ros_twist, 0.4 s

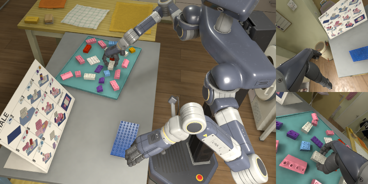R 468 -339 30, 0 0 -100, 96 -29 0, 32, tips 15 23 124, 24 70 125, 6 70 125, -10 40 66, -21 39 60. L 390 404 281, 0 0 -100, -100 0 0, 96, tips 15 12 123, 21 -106 124, 4 -106 125, -13 -107 122, -28 -104 102. Base. Camera 508 794 1034, -13 -66 -74, -99 13 5

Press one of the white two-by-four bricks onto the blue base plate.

right_twist: {linear: {x: 0.000, y: 0.000, z: 0.000}, angular: {x: 0.00, y: 0.00, z: 0.00}}
right_gripper: {position: 0.015}
right_thumb: {thumb_x: 0.000, thumb_y: 0.010, thumb_z: -0.002}
right_index: {index_x: 0.000, index_y: -0.004, index_z: 0.000}
right_middle: {middle_x: 0.000, middle_y: -0.006, middle_z: -0.002}
right_ring: {ring_x: 0.000, ring_y: 0.000, ring_z: -0.003}
right_little: {little_x: 0.000, little_y: 0.000, little_z: 0.000}
left_twist: {linear: {x: 0.000, y: 0.000, z: 0.000}, angular: {x: 0.00, y: 0.00, z: 0.00}}
left_gripper: {position: 0.096}
left_thumb: {thumb_x: 0.000, thumb_y: 0.000, thumb_z: 0.000}
left_index: {index_x: 0.000, index_y: 0.000, index_z: 0.000}
left_middle: {middle_x: 0.000, middle_y: 0.000, middle_z: 0.000}
left_ring: {ring_x: 0.000, ring_y: 0.000, ring_z: 0.000}
left_little: {little_x: 0.000, little_y: 0.000, little_z: 0.000}
cmd_vel: {linear: {x: 0.000, y: 0.000}, angular: {z: 0.000}}
